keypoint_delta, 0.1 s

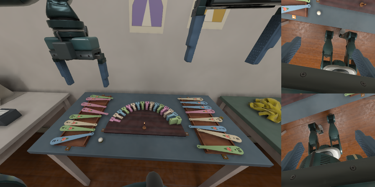R 159 42 195, 0 100 0, 99 0 -12, 110. L -167 134 265, 0 100 0, 99 0 -11, 110. Base. Camera 533, 0 56 83, 100 0 0

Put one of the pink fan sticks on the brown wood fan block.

R500500500 L500500500 B552502516
